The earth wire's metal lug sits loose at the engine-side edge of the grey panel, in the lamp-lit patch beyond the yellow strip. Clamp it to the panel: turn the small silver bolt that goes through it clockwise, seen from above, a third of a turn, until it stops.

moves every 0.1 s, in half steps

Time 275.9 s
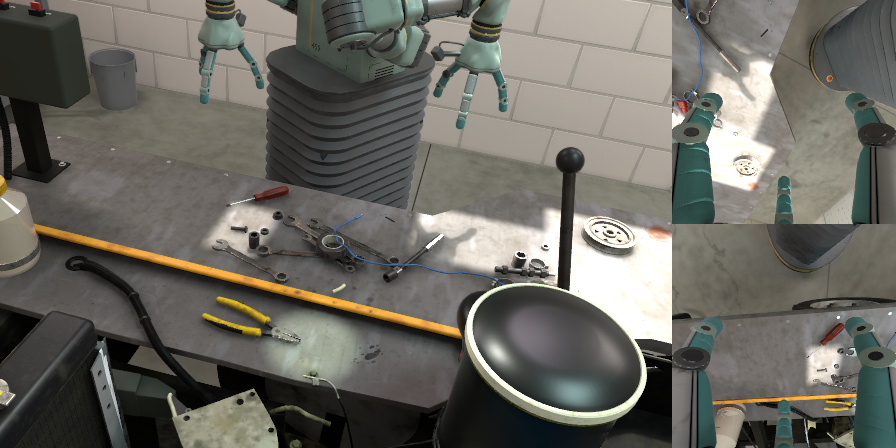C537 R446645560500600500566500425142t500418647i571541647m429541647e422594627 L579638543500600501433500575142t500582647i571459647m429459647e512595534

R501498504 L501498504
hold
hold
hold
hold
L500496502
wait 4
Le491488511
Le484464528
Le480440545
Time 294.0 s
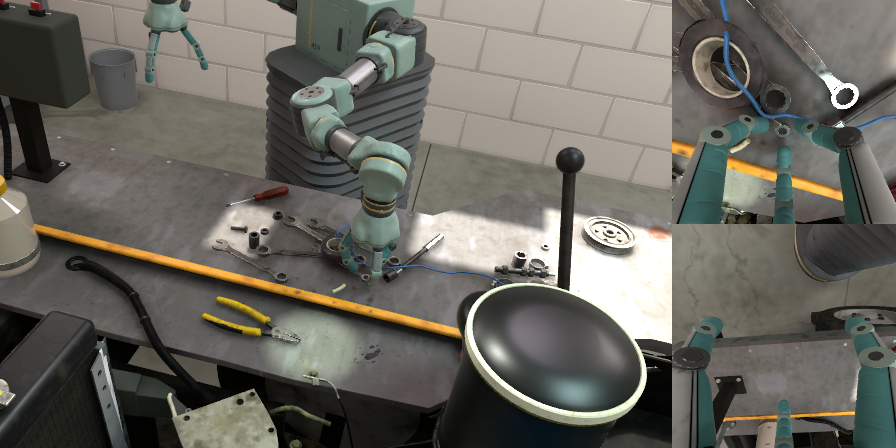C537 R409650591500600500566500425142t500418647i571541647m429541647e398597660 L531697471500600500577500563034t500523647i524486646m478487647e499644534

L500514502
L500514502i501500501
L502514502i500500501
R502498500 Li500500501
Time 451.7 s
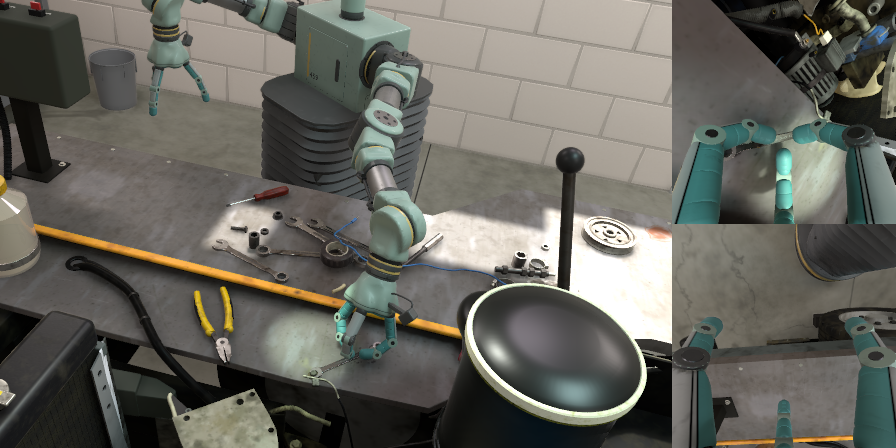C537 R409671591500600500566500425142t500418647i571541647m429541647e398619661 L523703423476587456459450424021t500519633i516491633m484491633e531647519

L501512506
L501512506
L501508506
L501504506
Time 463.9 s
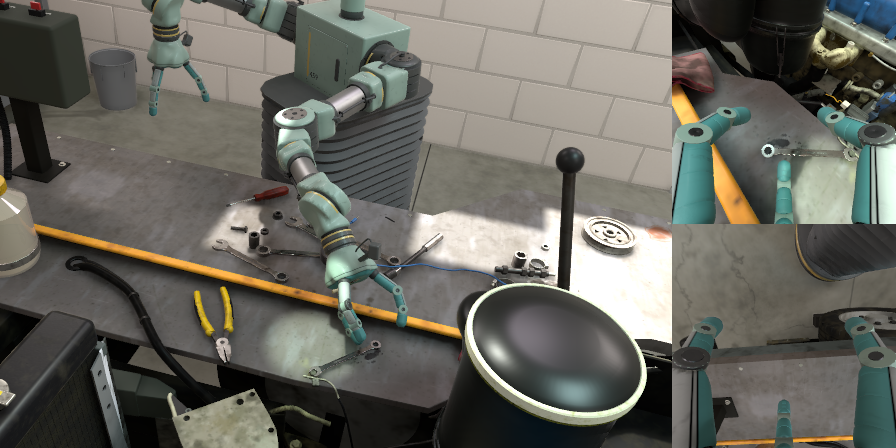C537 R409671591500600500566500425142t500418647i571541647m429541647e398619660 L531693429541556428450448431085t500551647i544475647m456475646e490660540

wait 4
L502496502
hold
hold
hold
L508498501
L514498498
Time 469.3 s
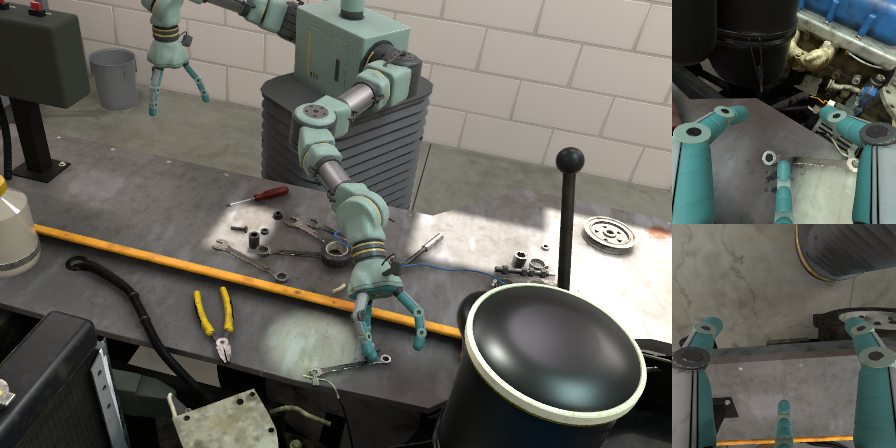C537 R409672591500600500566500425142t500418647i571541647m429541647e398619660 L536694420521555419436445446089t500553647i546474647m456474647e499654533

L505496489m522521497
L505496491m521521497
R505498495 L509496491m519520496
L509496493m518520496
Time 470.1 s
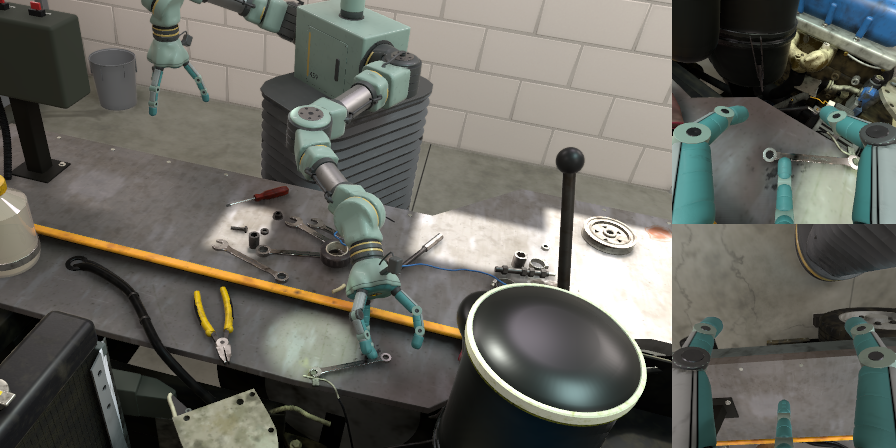C537 R409672591500600500566500425142t500418647i571541647m429541647e398619660 L536694421522552418436444448085t500553647i546474647m460478647e497656534

L501494504m510513498
Lm507510499
Lm504507499
L502496500m502505500
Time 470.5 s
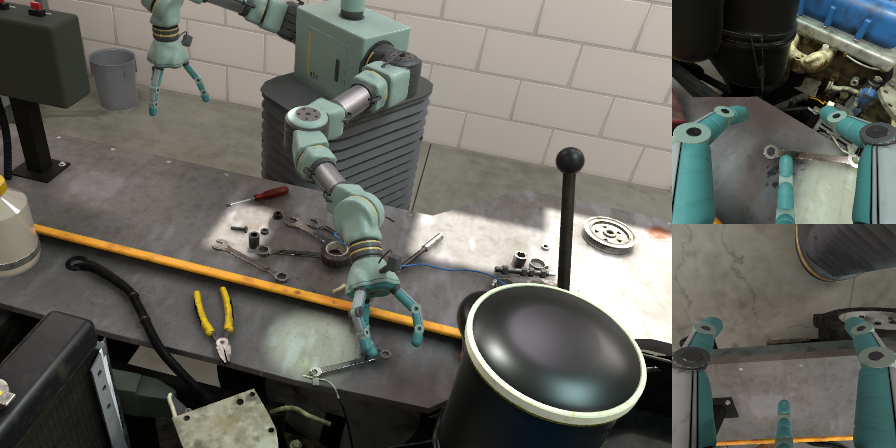C537 R409672591500600500566500425142t500418647i571541647m429541647e398619660 L535694422522551417436444448082t500553647i546474647m463482646e496657535

Lm500503500
Lm498502500
Lm497500500
L502500498500500502500m496499500
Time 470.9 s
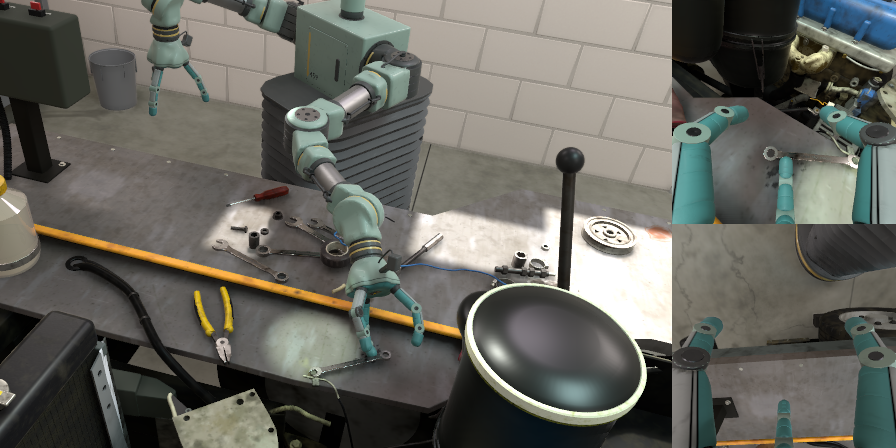C537 R409672591500600500566500425142t500418647i571541647m429541647e398619660 L535694422522550417436443449084t500553647i546474647m461480646e495657535

L501504496507500505500m496498501
L501506496511500507500m495498501
L501508496515500506500m496498501
L502508498513500506500m495498500e520480487
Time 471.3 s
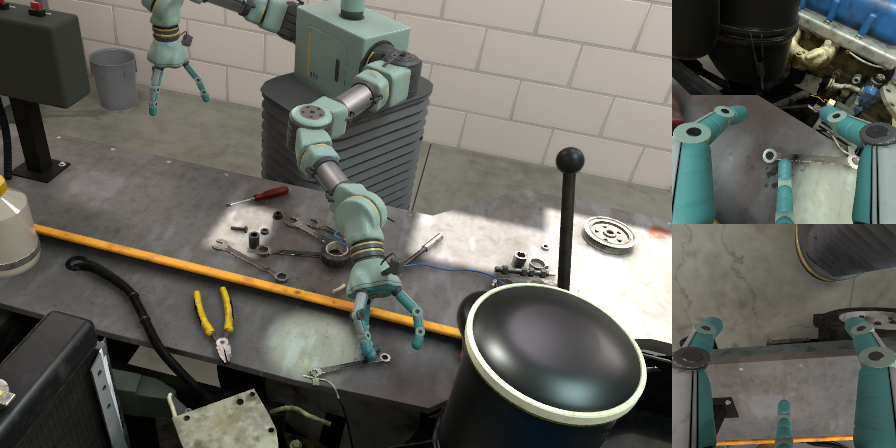C537 R409671591500600500566500425142t500418647i571541647m429541647e398619660 L536695421521555419437445446087t500553647i546474647m458477647e498655534

L500508502511500505500m494497500
L499506506m493496500
L497506510m491494500
L496504515m490493500
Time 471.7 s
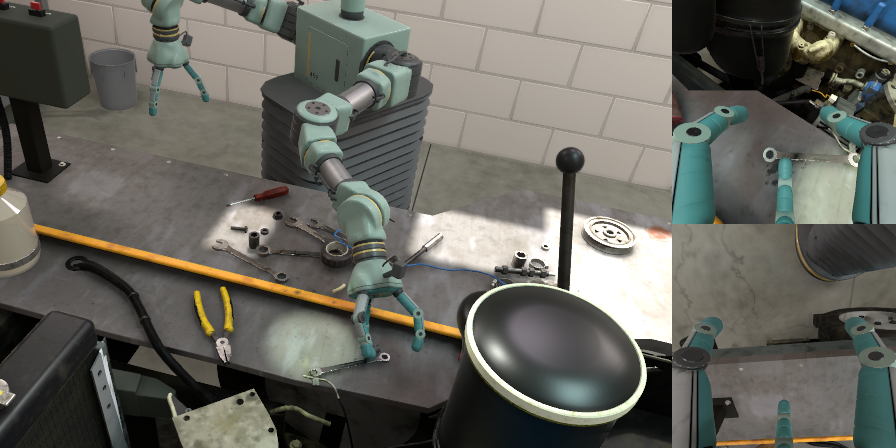C537 R409672591500600500566500425142t500418647i571541647m429541647e398619660 L536695421520559422438446443086t500553647i546474647m459478646e499652533

L494502517m489492500
L494500517m487491500
Lm486490500
Lm486489500
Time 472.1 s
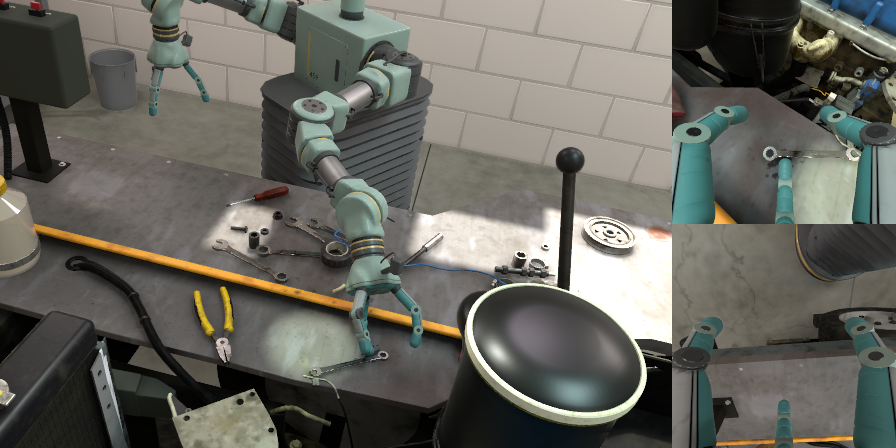C537 R409672591500600500566500425142t500418647i571541647m429541647e398619660 L535695423520559422438446443087t500553647i546474647m458478647e497651534

Lm486489499
Lm486488499
Lm485488498
Lm485488498
L501504504m485488498
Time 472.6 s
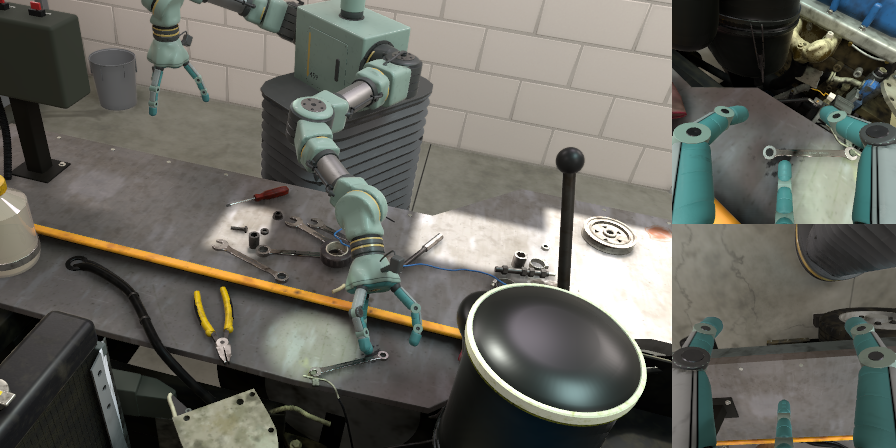C537 R409672591500600500566500425142t500418647i571541647m429541647e398619660 L535694423520559422438446443089t500553647i546474647m456476647e497651534

L501502504m485487498
L501498504
L501498504m485488498
hold
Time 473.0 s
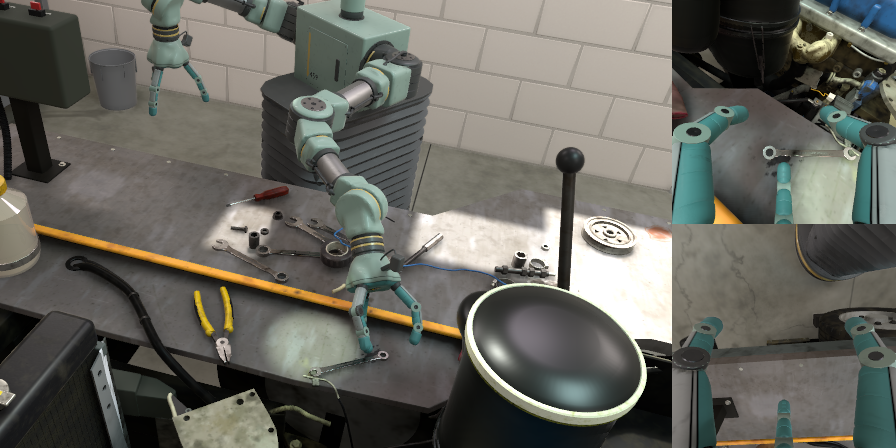C537 R409672591500600500566500425142t500418647i571541647m429541647e398619660 L535694423520559422438446443091t500553647i546474647m453472646e497650534

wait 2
L500504502m489491499
hold
Lm491492500
Lt500499500i498501500m493495500
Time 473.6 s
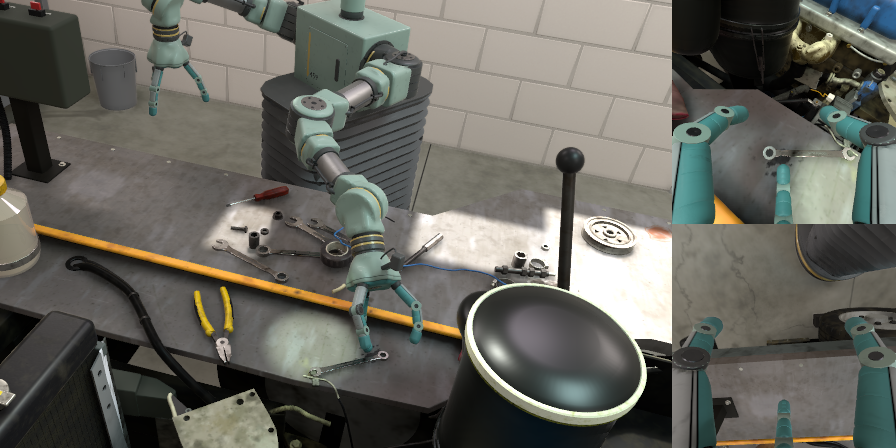C537 R409672591500600500566500425142t500418647i571541647m429541647e398619660 L535693423520559422438446443093t500553647i546474647m451470646e497650534

Lt500497500m502502501
Lm503503500
Lm504503500
Li498501500m501501500
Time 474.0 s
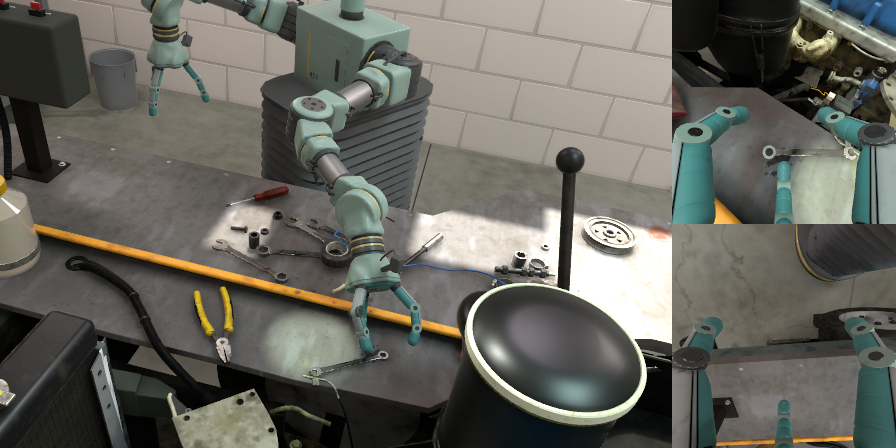C537 R409672591500600500566500425142t500418647i571541647m429541647e398619660 L535694423520560422438446443087t500551647i544475647m455474647e497650534

Li499500500m501501500
hold
Lm501500500
L501496504
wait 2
L503496504504498497500
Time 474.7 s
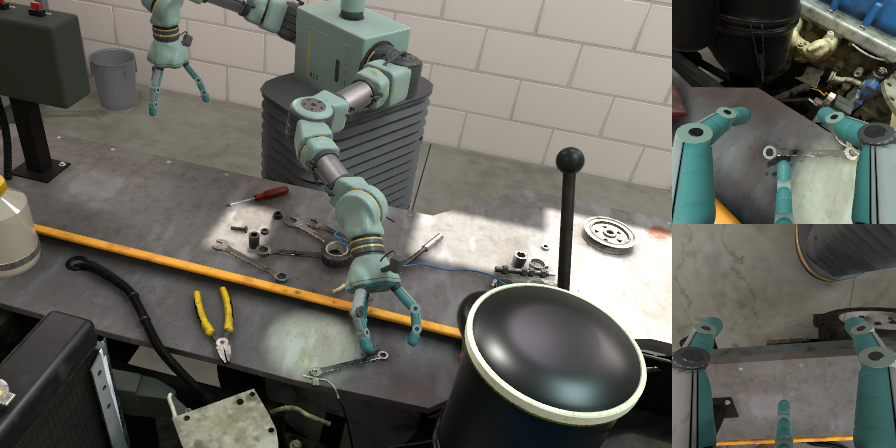C537 R409672591500600500566500425142t500418647i571541647m429541647e398619660 L535694423520559422438446443085t500550647i543475647m456475647e497651534

L505496505507498495500
L507494505509496493500
L509494505509496493500
L513494506509498495500
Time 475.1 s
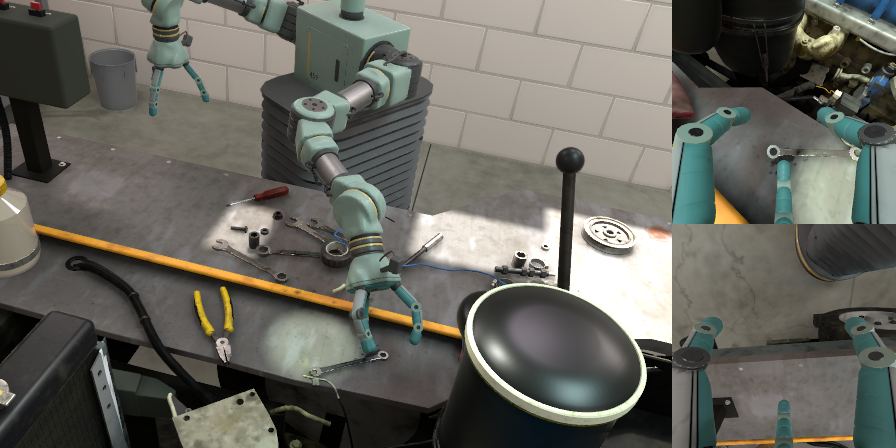C537 R409672591500600500566500425142t500418647i571541647m429541647e398619660 L535694423523562425437451440085t500550647i543475647m457475647e498650534

L517498508510500499500
L519496508508500501500
L517496508
L513496506
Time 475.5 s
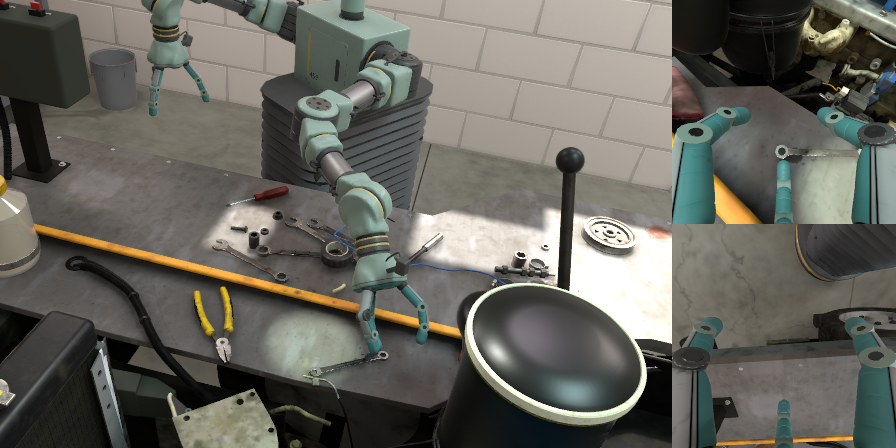C537 R409672591500600500566500425142t500418647i571541647m429541647e398619660 L538694424524566428437454437085t500550647i543475647m457475647e500649532

hold
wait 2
L503498504
L504500501502500500500
hold
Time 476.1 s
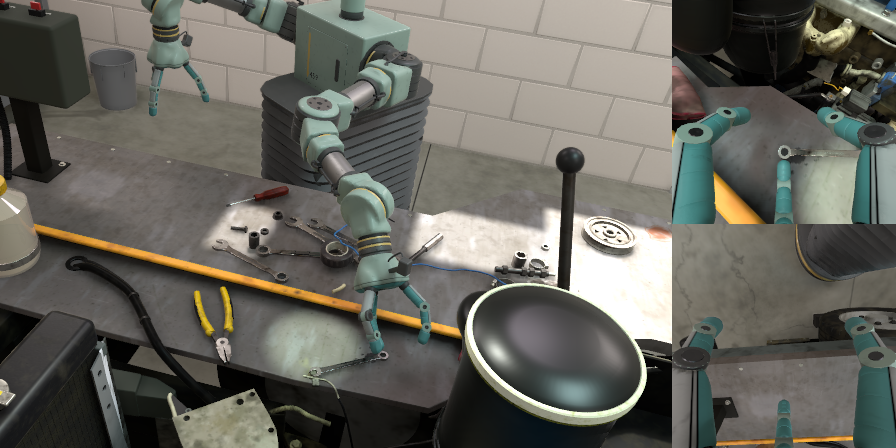C537 R409672591500600500566500425142t500418647i571541647m429541647e398619660 L539695424524566429437454437085t500550647i543475647m457475647e500649532

L504498501498500500500
L502496502494504499500
L502494502490506497500e493502505
L502494502486506498500
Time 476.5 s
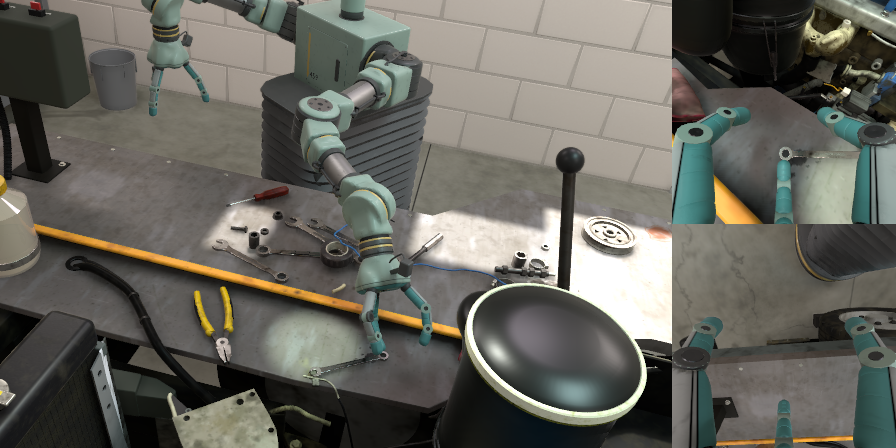C537 R409672591500600500566500425142t500418647i571541647m429541647e398619660 L540695424523565428437454438085t500550647i543475647m457475647e500649532

L504494501484506498500
L506496499486506498500
L506496499488506498500e496510503
L506496497490504497500
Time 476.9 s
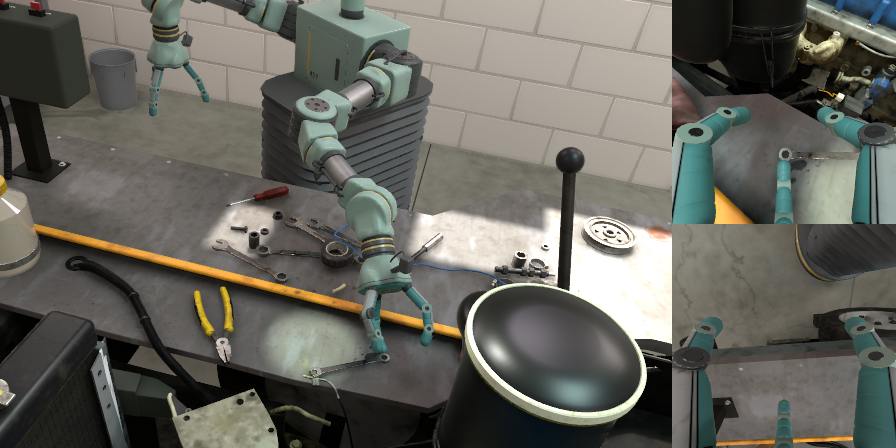C537 R409672591500600500566500425142t500418647i571541647m429541647e397618660 L540694423521558421434449445085t500550647i543475647m457475647e499650533

L506496497490500499500m499500500
L505498493492500499500
L505498491492500499500
L507500489m501500501
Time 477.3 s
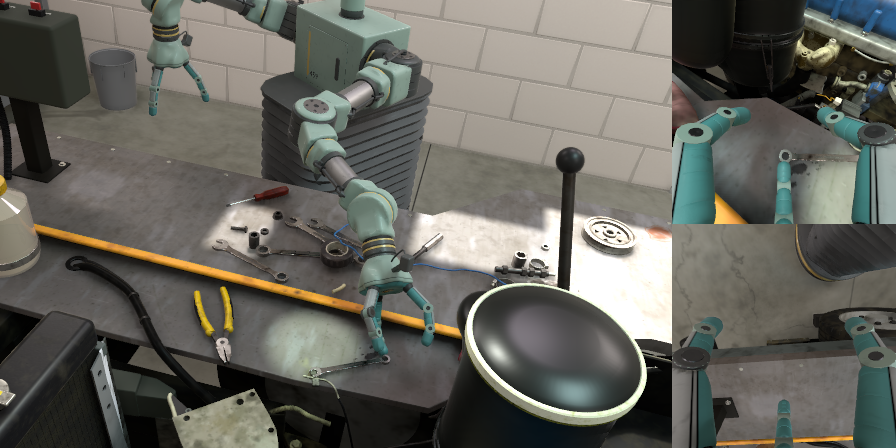C537 R409672591500600500566500425142t500418647i571541647m429541647e397618660 L540694423521555419433447447086t500550647i543475647m455474646e498651533

L507502489494498499500m502501501
L508504487494498499500m503502501
R502498500 L510506485m504503501
L510508483492498499500m505504501
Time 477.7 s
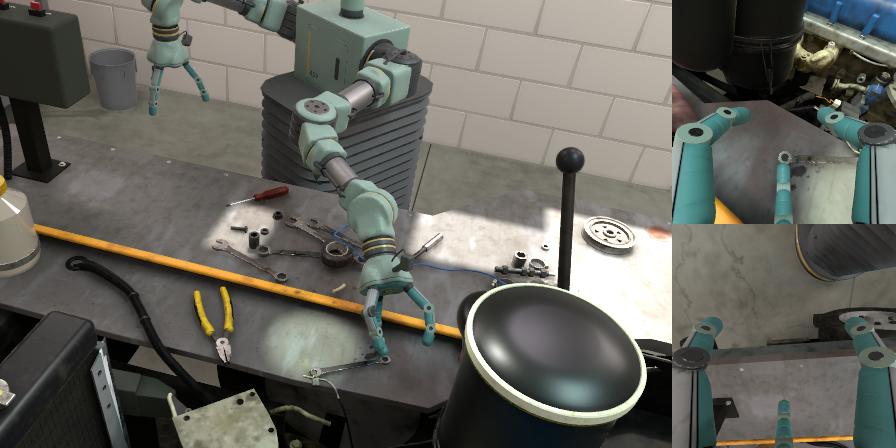C537 R409672592500600500566500425142t500418647i571541647m429541647e397619660 L541693422521554418433447448088t500550647i543475647m453472646e499652533

L512508480
Lm507506502
Lm508507502
L510510483m509508502
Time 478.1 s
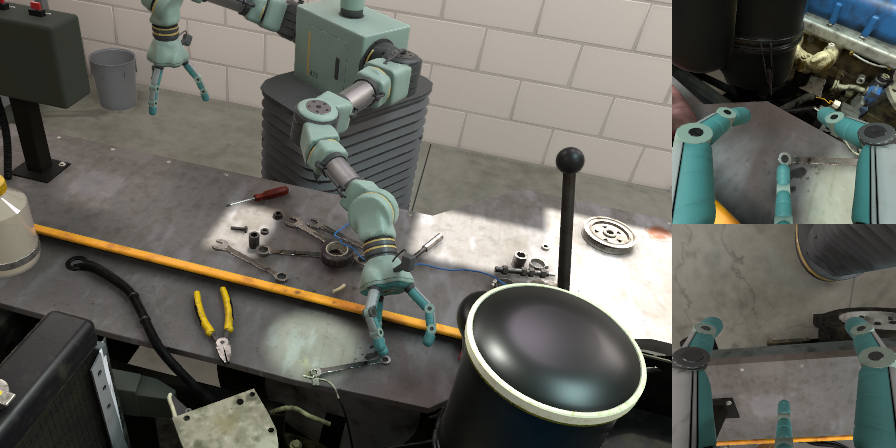C537 R409671592500600500566500425142t500418647i571541647m429541647e397619660 L541693422520554418433446448089t500550647i543475647m452471645e500652532

Lm510508502
Lm511509503
Lm512509503
L510510481m513510503
L511510478488498498500m513511502
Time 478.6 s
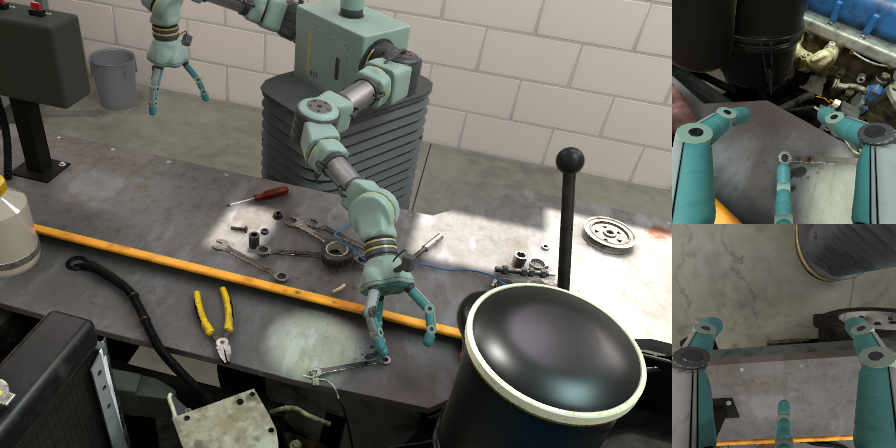C537 R409672592500600500566500425142t500418647i571541647m429541647e398619660 L541693422520555419433447448088t500550647i543475647m452472646e500651532

L511510476m514511502
L511510474486496498500m515512501
L510512470486496498500m516512501
L512512468483496496500m517513501
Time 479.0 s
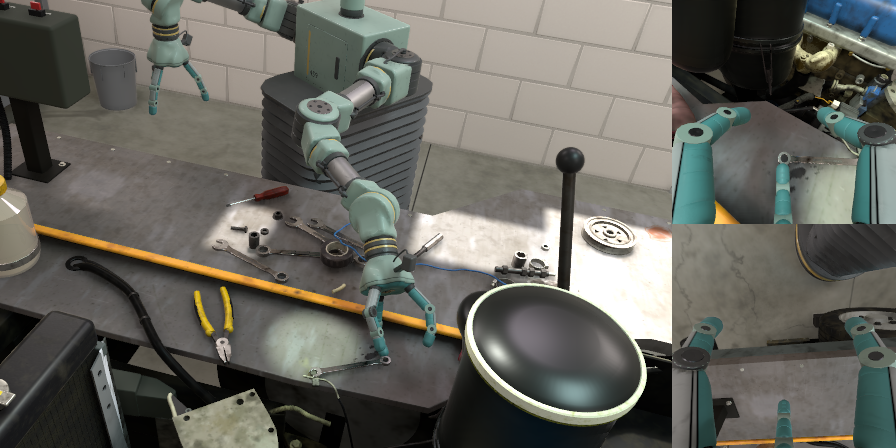C537 R409671592500600500566500425142t500418647i571541647m429541647e398619660 L541693422520554418434446448089t500550647i543475647m452470646e500652532

L512512468483496496500m517515501
L514514466481496496500m518516501
L513514464m519517500
L515514462481498496500m520519500
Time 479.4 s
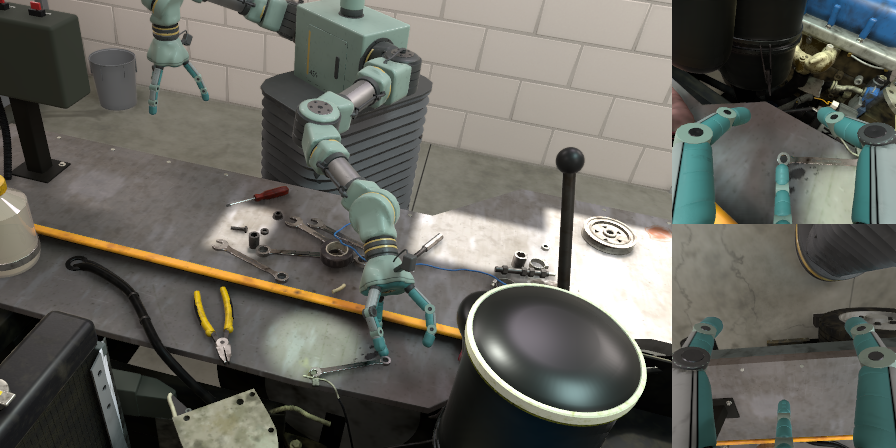C537 R409671592500600500566499425142t500418647i571541647m429541647e398619660 L541693421519553418434445449089t500550647i543475647m452469646e501653532

L515514460481500496500
L515514460479502497500m521521500
L515514458m523522500
L514514456477500495500m524523500
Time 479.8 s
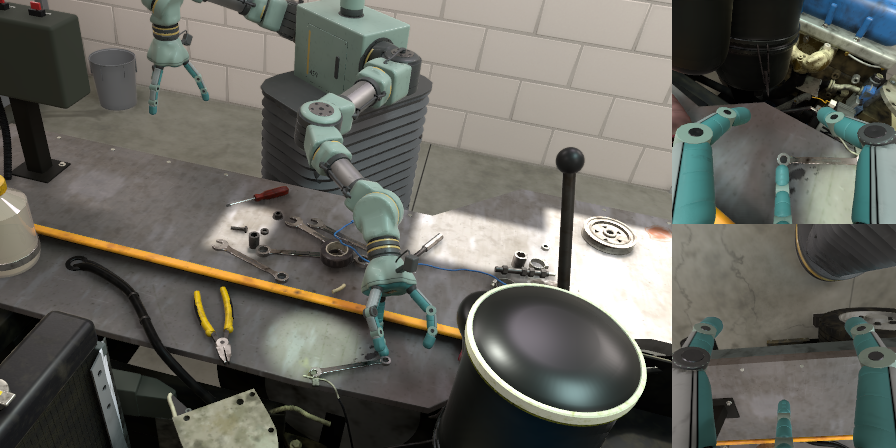C537 R409671592500600500566499425142t500418647i571541647m429541647e398619659 L541693421516554417433445451090t500550647i543475647m451469645e502654531

L514514454477500495500m524524500
L514516454477502495500m526526500
L514516454477502495500m527527499
L503506494500500500500t500502500i502499500m527528499
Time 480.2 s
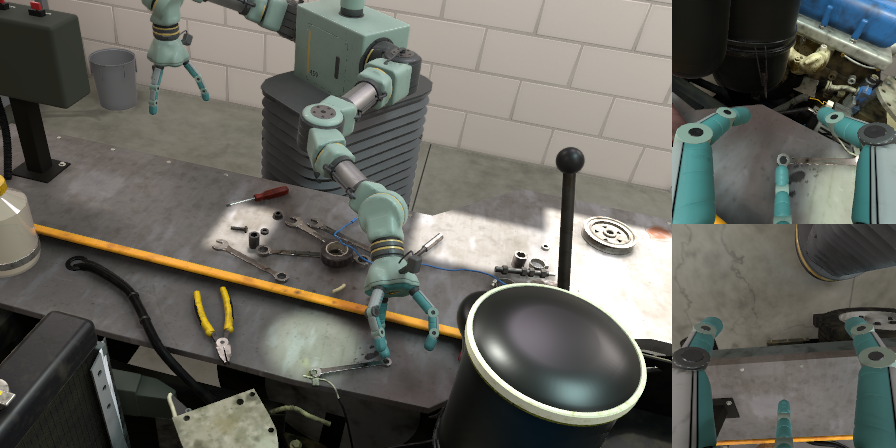C537 R409671592500600500566499425142t500418647i571541647m429541647e398619659 L541692420514553416432443453090t500550647i543475647m451468645e503655530

Lm528529499
Lm527527498
L501496490
R503496504 Lm523522496
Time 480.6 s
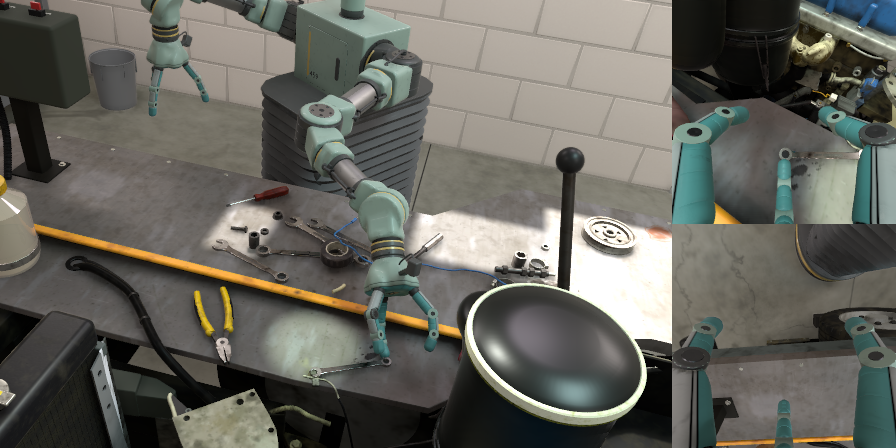C537 R409672591500600500566500425142t500418647i571541647m429541647e398619660 L541694421514558420432446450087t500552647i545474647m456475649e502653531

R502496502 Li499501500m519519496
L500496486t500498500i497502500m507506498
L500496488488494498500t500494499i492505499m508505497
L499496490485494494500m507505498e491522505
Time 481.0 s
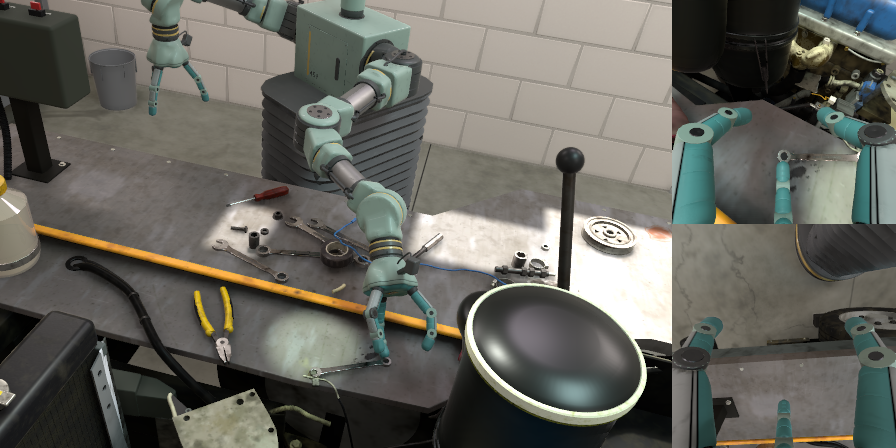C537 R409671591500600500566500425142t500418647i571541647m429541647e397618660 L541693421514556418432445451085t500550647i542476646m455472647e501654531

L497498496482496488500m508506499e482536515
L498498498480498487500t500503501i505497501m502504501
L497498496482498486500t500504501m502505501
L499500492482498488500m503506501
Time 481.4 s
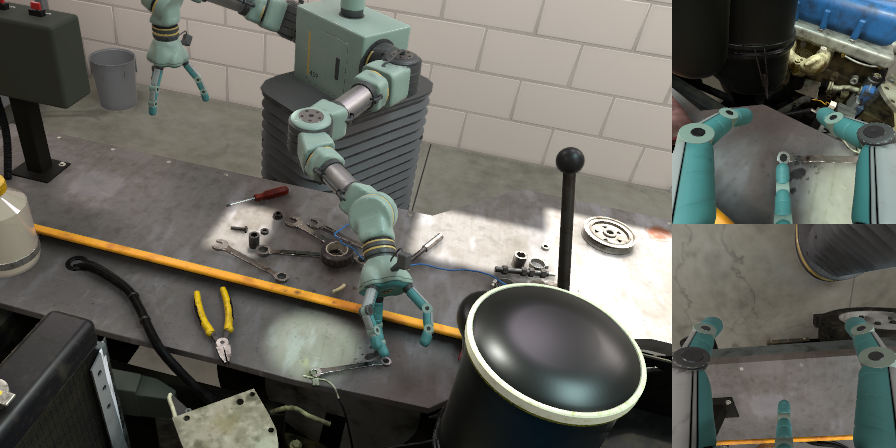C537 R409671591500600500566500425142t500418647i571541647m429541647e398618660 L540692422519548415429447454087t500550647i543475647m453471646e498658534

L499502490483498492500i502499500
L502504488483498494500m506508501
L504506483483498496500m507509501
L507506479483498496500m508510501
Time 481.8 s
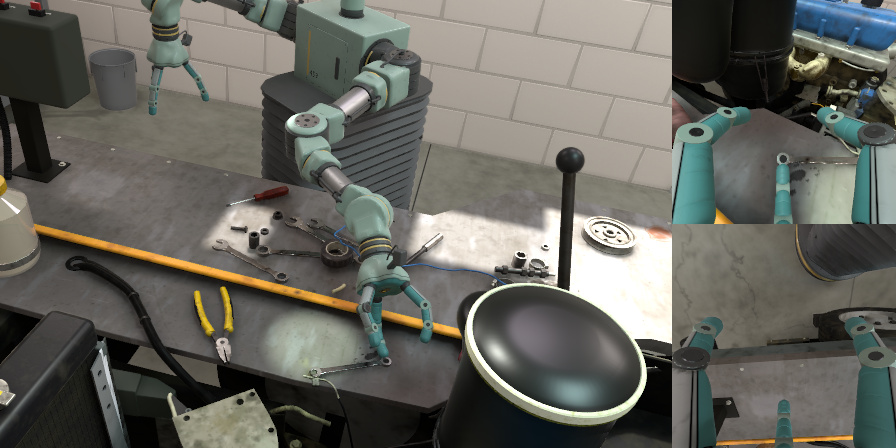C537 R409671592500600500566500425142t500418647i571541647m429541647e398618660 L539692422521544412428447456089t500550647i544475647m451470646e496662535

R504500497 L507506475481498496500m510511501
L508508473481498496500m511512501
L510510468479498497500m513514501
L510510466479498497500m515515501
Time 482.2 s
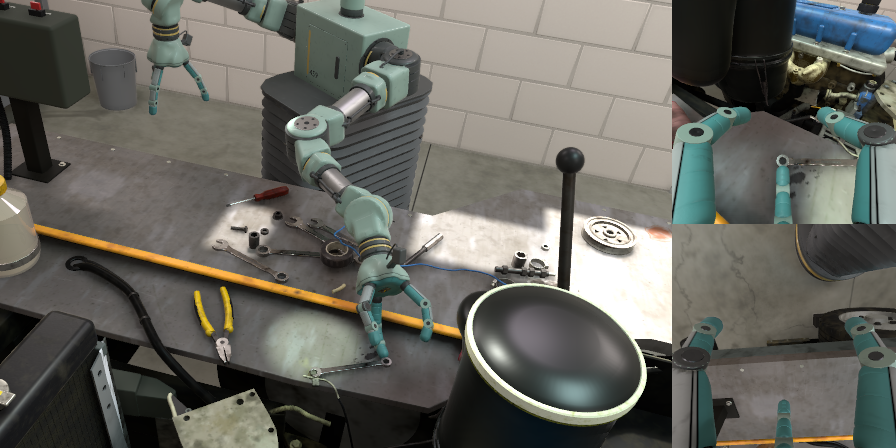C537 R409672592500600500566500425142t500418647i571541647m429541647e398619660 L539691422521541411427446458091t500550647i544475647m449469646e497664536

R503498494 L511510464479498497500m517517501
L511512462479498497500m519518500
Lm521520500
Lm523521500
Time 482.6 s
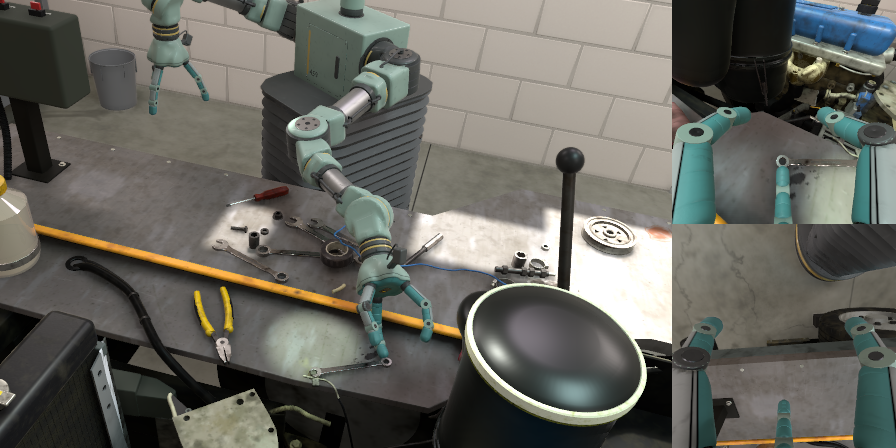C537 R409671592500600500566499425142t500418647i571541647m429541647e398619660 L540691422520541411427446458092t500550647i544475647m449468645e497664535

Lm524522500
Lm525524499
Lm526525499
Lt500497500i497502500m515514501
Lt500500499i499500500m505506502
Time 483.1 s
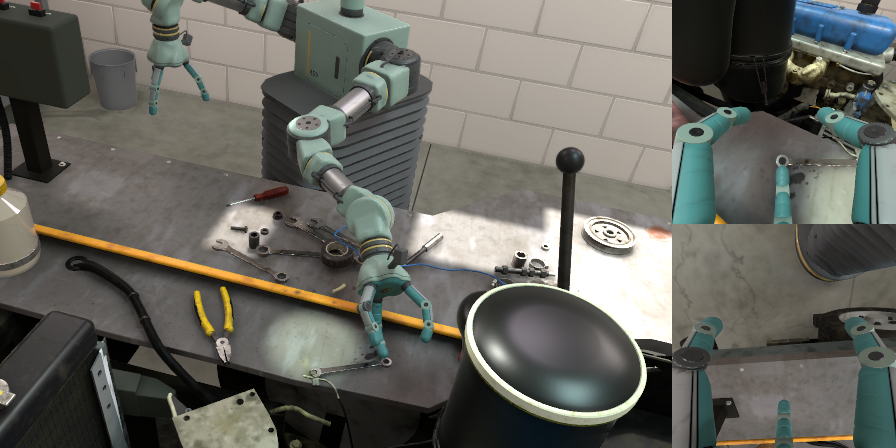C537 R409671592500600500566500425142t500418647i571541647m429541647e398619659 L540691421520542411427445458091t500550647i543475647m449468645e497664535

Lt500493499i490505499m512510501
Lt500484497i480512495m524517499
Lt500475495i469518490m537525495
Li477513492
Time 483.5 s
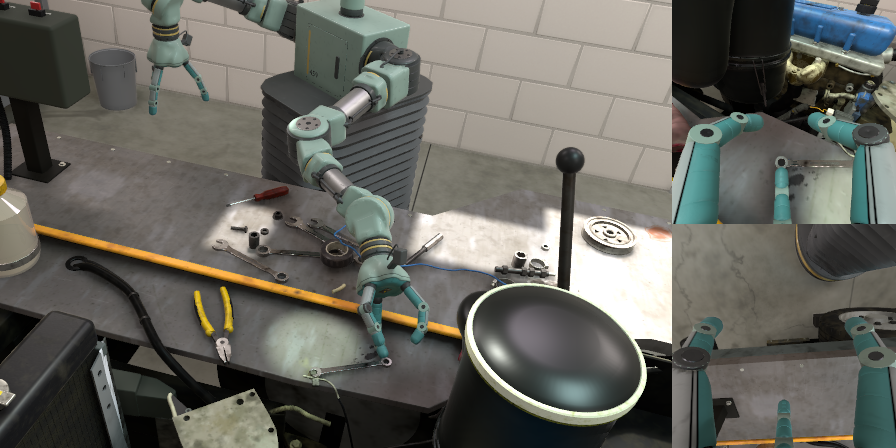C537 R409671592500600500566500425142t500418647i571541647m429541647e398619659 L539691421520542411427446459074t500539645i530483644m448466644e498664535

Lt500513503i516491504m512512503
Lt500520504m511512503
Lm513513503
Lm518517503
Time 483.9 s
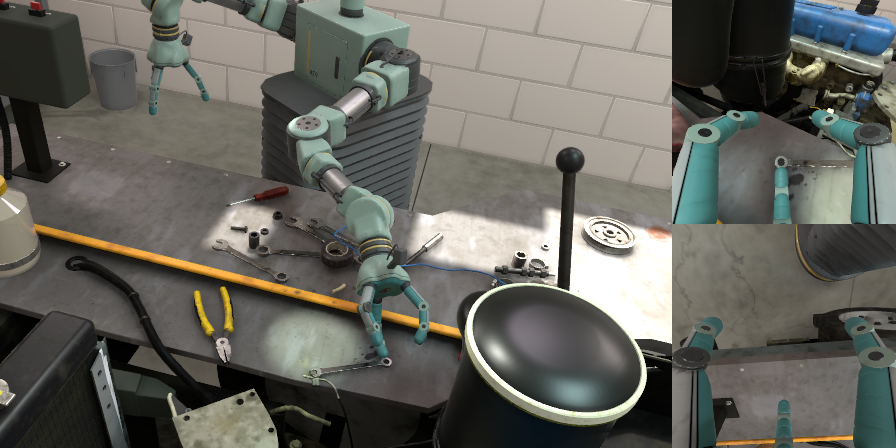C537 R409671592500600500566500425142t500418647i571541647m429541647e398619659 L539691421520542411427445458081t500544647i535480646m449466645e498664535

Lm520519503
Lm523521502
Lm525523501
L513514464m526525500
L513516462477496493500m528527500
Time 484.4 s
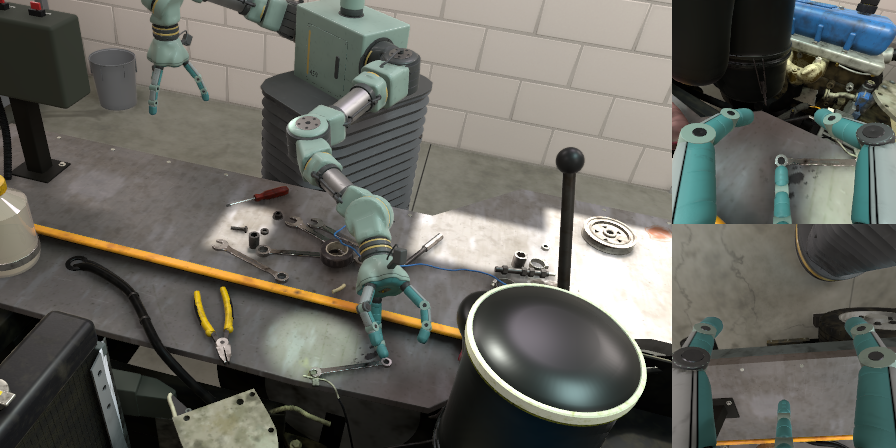C537 R409671592500600500566500425142t500418647i571541647m429541647e398619659 L539691421520542411428445458086t500547646i540477647m450467646e497664535

L513518460m529528499
L515520458m531530498
L503506494502500500500t500503500i503498500m529529497
Lm529530496
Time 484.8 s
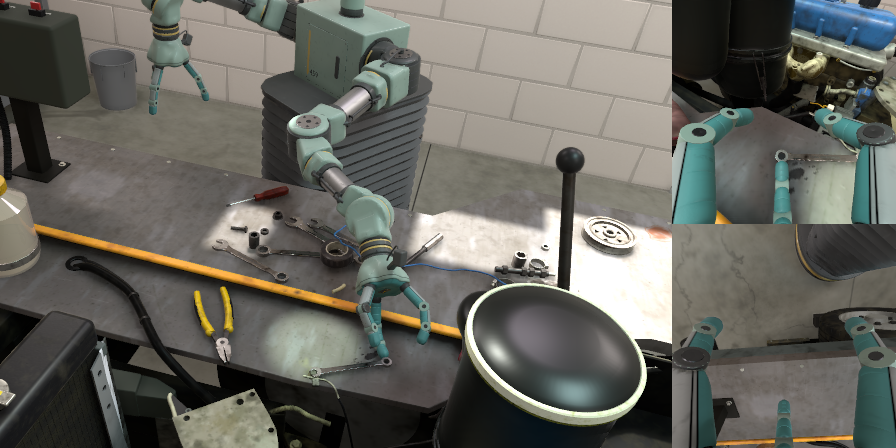C537 R409672592500600500566500425142t500418647i571541647m429541647e398619659 L539693422519547413428447456081t500548646i542476647m458474648e497663535

Lm526528495
Lm523525494
Lm521524494
R502496502 L504490483t500501500m520523495
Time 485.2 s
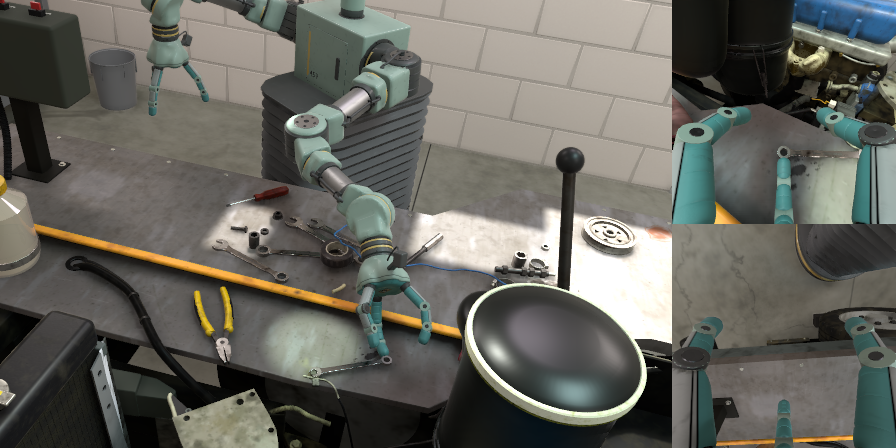C537 R409672591500600500566500425142t500418647i571541647m429541647e397619660 L539693423519547414427448455082t500550646i543475647m460476648e496662536

R504498499 L504490483490498499500m519522495
L506492481494498499500m518520495e511494490
Lm517519495
L506492481m516519495
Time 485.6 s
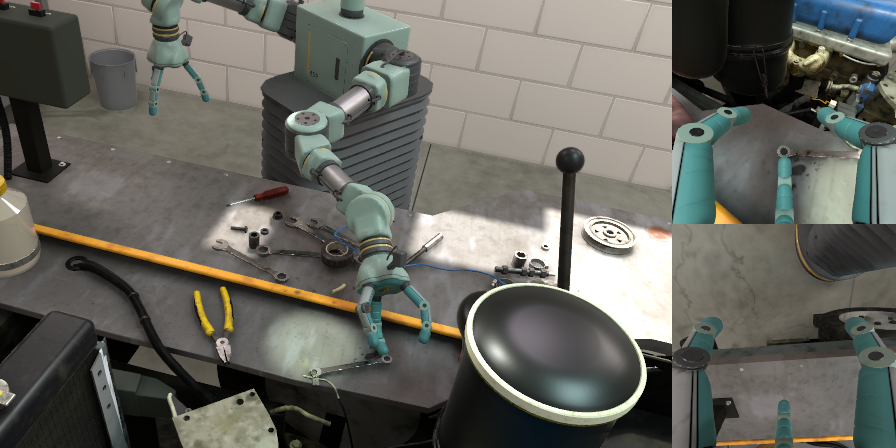C537 R409672592500600500566500425142t500418647i571541647m429541647e397619660 L539693423520548414427448455081t500550646i543475647m460478647e496660535

Lm515518496
Lm515517496
R502498500 Lm515517496
Lm514516497
hold
Lm514516497
L504498483494498501500m514515498
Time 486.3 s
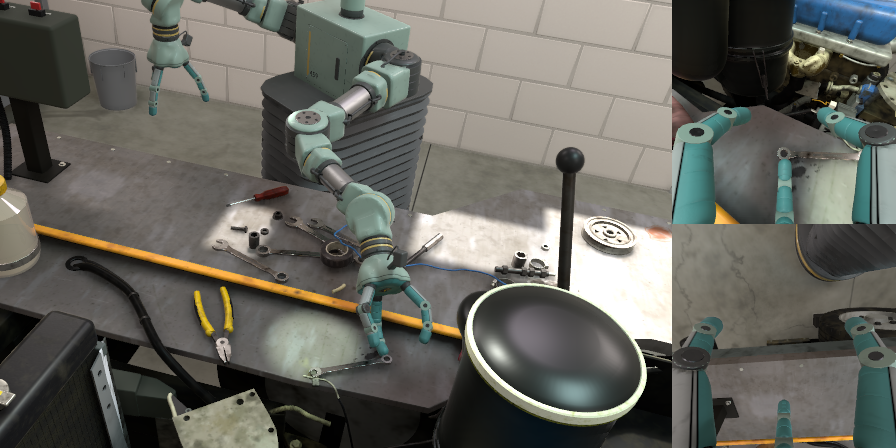C537 R409672592500600500566500425142t500418647i571541647m429541647e397619660 L539692422520547414427448455083t500550646i543475647m458477646e496659535

L504502483496498501500
L504502485498498502500m514515498
L504504487498500502500
L503502490498500502500m513514499
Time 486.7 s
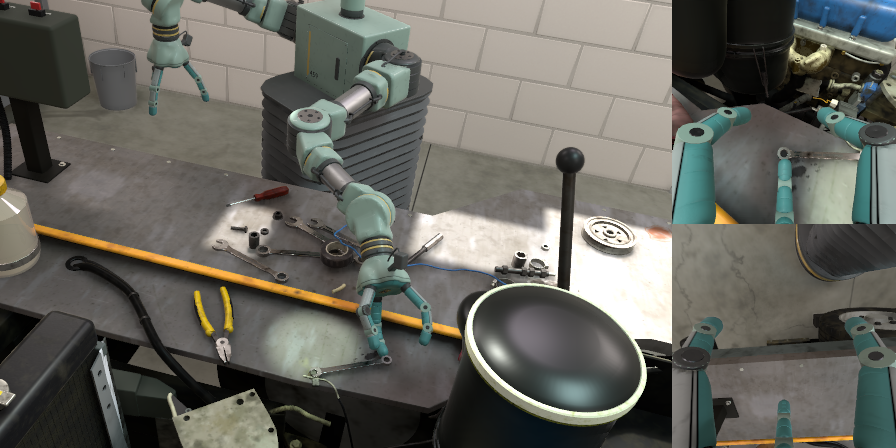C537 R409672592500600500566500425142t500418647i571541647m429541647e397619660 L539693422520550416428449453082t500550646i543475647m458477646e497658534

L503500494m512513499
L501498494496498501500m511512499
Lm510511499
Lm509510500
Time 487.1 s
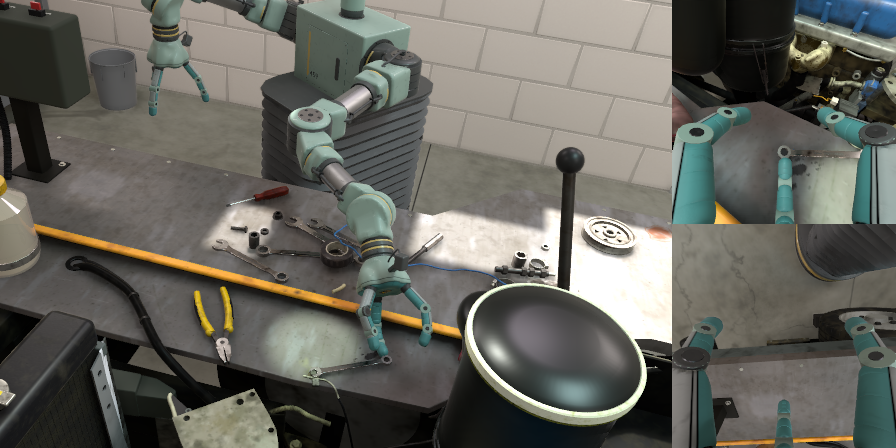C537 R409672591500600500566500425142t500418647i571541647m429541647e397619660 L539694422519551416428449452081t500550646i543475647m460479646e497657534

L503496494496500501500m508509500
Lm507508500
R502498500 Lm507508500
Lm506507500
L503496492i501499500m505506500
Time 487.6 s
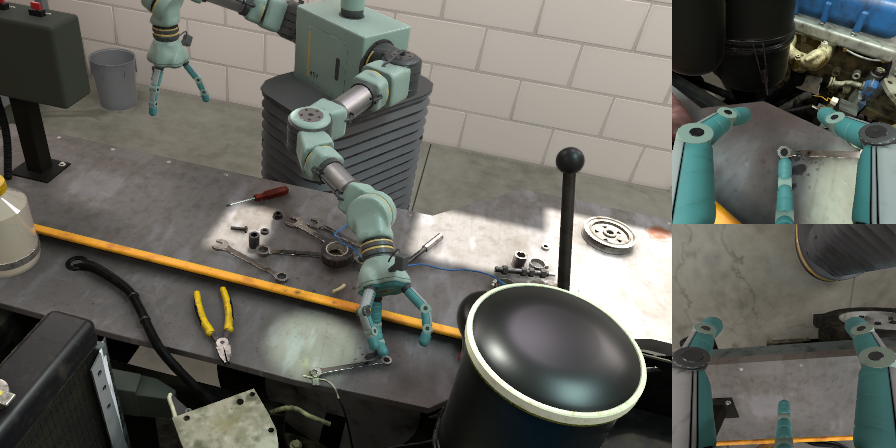C537 R409672591500600500566500425142t500418647i571541647m429541647e397619660 L539693422519551416428449452082t500550646i543475647m459478647e497657534

L501498490498500500500m505506500
L501498490500500500500m504505500
L503498492502500500500m504505500
L505498495m504505500
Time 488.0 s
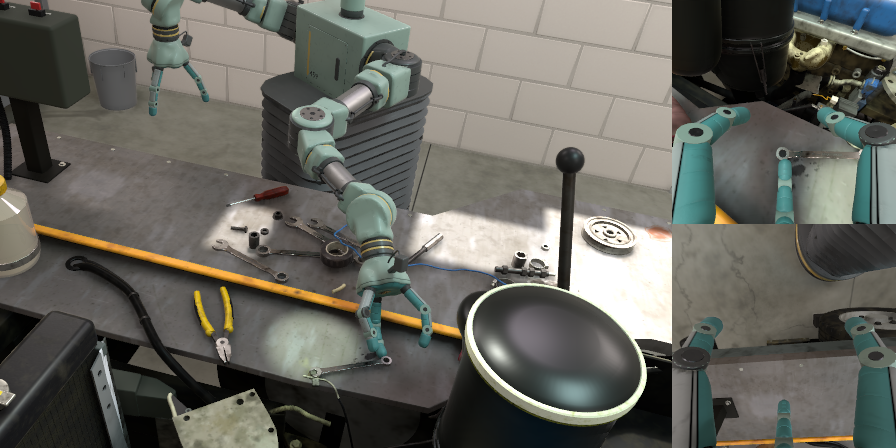C537 R409672591500600500566500425142t500418647i571541647m429541647e397619660 L539694422519553417428450452084t500550646i544474647m457477647e498656534

L505498495500500500500m505504500
Lm505504500
Lm505503500
Lm505503500
Lm505502500
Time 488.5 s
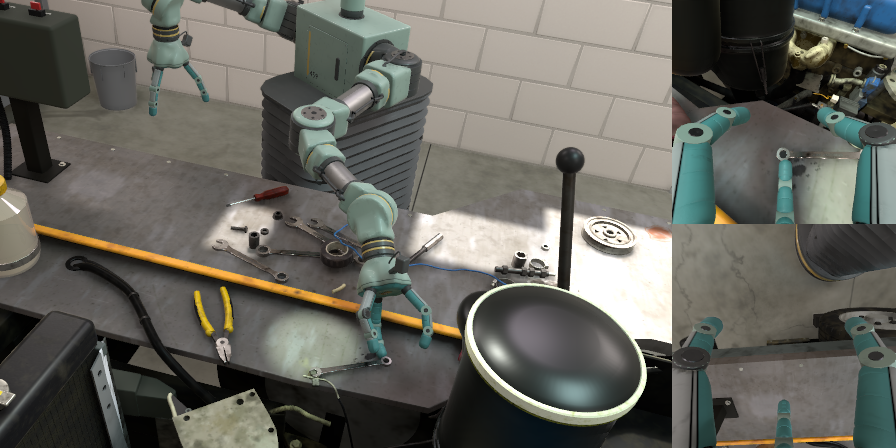C537 R409672591500600500566500425142t500418647i571541647m429541647e397619660 L539694421519554418428450451085t500550646i544474647m456477647e498655533

hold
Lm506502500
Lm506501500
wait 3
Lm506501500
hold
hold
L504496501
Lm506501499
L506496503496500499500
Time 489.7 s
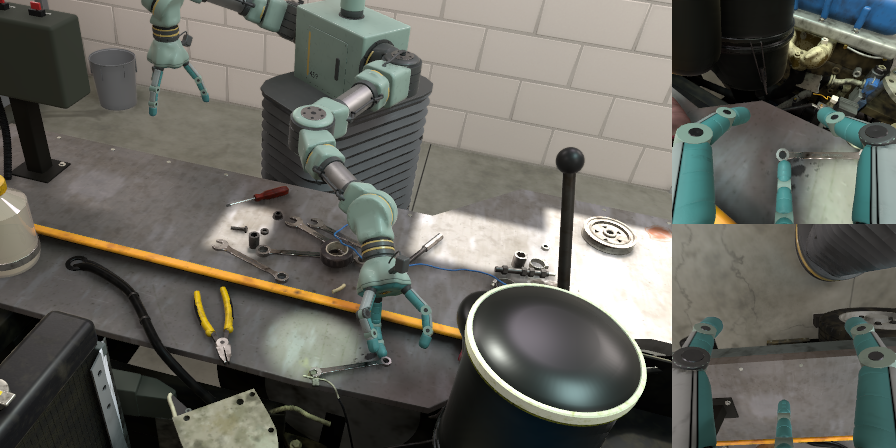C537 R409672591500600500566500425142t500418647i571541647m429541647e397618660 L539694422518554418428450451085t500550646i544474647m456475646e498655533

L507496505494500497500
Lm505500500
hold
hold
